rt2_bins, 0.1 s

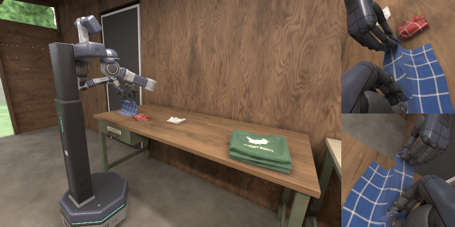R 470 81 935, 0 0 -100, 20 98 0, 0, tips 15 41 123, 21 56 125, 4 56 124, -12 51 122, -28 53 109. L 470 243 935, 0 0 -100, -21 98 0, 0, tips 16 -42 123, 21 -57 125, 4 -57 125, -12 -52 122, -28 -54 110. Base. Camera -526 -1191 1243, 76 59 -26, 62 -78 2

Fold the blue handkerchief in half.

0 132 128 125 128 128 128 255 128 128 128 128 128 128 128 128 128 128 128 128 128 128 128 133 128 124 128 128 128 255 128 128 128 128 128 128 128 128 128 128 128 128 128 128 128 128 128 128
